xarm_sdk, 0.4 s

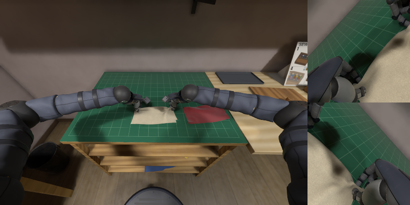R 573 -108 813, -2 0 -100, 96 28 -2, 0, tips 16 38 121, 17 55 122, 6 43 69, -10 40 61, -21 39 56. L 561 91 815, -2 0 -100, -97 25 2, 0, tips 15 -36 124, 16 -60 125, 6 -43 73, -10 -41 65, -22 -39 58. Base. Head 0 45. Camera 131 0 1303, 71 0 -71, 0 -100 0
right.set_servo_cartesian([572.7, -107.9, 813.5, -179.1, -0.2, 106.0])
right.set_gripper_position(0)
right.move_thumb(16.2, 37.7, 121.3)
right.move_index(16.8, 54.7, 121.9)
right.move_middle(6.3, 43.2, 68.9)
right.move_ring(-9.7, 40.1, 61.4)
right.move_little(-20.7, 39.2, 55.7)
left.set_servo_cartesian([560.7, 91.3, 815.0, 178.7, -0.2, -104.2])
left.set_gripper_position(4)
left.move_thumb(15.3, -36.2, 123.8)
left.move_index(15.6, -60.2, 125.1)
left.move_middle(6.2, -43.2, 72.7)
left.move_ring(-9.8, -40.6, 64.8)
left.move_little(-21.5, -39.2, 58.5)
base.move(0.0, 0.0, 0.0)
head.move(0.1, 45.1)

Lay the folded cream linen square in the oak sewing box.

right.set_servo_cartesian([575.3, -106.8, 813.3, -179.1, -0.2, 106.0])
right.move_thumb(16.1, 42.4, 120.8)
right.move_index(16.8, 51.6, 122.1)
right.move_middle(6.4, 43.2, 64.9)
right.move_ring(-9.7, 40.6, 58.2)
right.move_little(-20.9, 39.7, 53.1)
left.set_servo_cartesian([560.9, 91.5, 812.5, 178.5, -0.1, -104.2])
left.set_gripper_position(11)
left.move_thumb(15.4, -36.1, 124.2)
left.move_index(15.8, -61.0, 124.7)
left.move_middle(6.2, -43.3, 72.5)
left.move_ring(-9.8, -40.8, 64.3)
left.move_little(-21.2, -39.0, 57.7)
head.move(0.2, 45.1)
